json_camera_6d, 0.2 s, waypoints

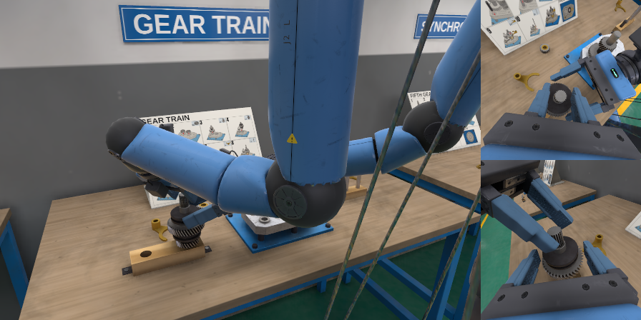R -116 121 739, -90 44 7, -10 -35 93, 84. L -130 78 722, 28 51 81, 91 13 -39, 42. Base. Camera 493, -1 -94 -35
{"right": {"position": [-0.116, 0.121, 0.739], "rotation": [-0.431, -0.831, -0.353, -0.098, -0.346, 0.933], "gripper": 0.084}, "left": {"position": [-0.130, 0.078, 0.722], "rotation": [0.307, -0.850, 0.428, 0.911, 0.132, -0.392], "gripper": 0.042}, "base": [0.000, 0.000, 0.000]}

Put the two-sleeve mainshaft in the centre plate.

{"right": {"position": [-0.125, 0.124, 0.739], "rotation": [-0.433, -0.829, -0.353, -0.098, -0.346, 0.933], "gripper": 0.048}, "left": {"position": [-0.129, 0.085, 0.726], "rotation": [0.309, -0.849, 0.428, 0.911, 0.134, -0.391], "gripper": 0.006}, "base": [0.000, 0.000, 0.000]}
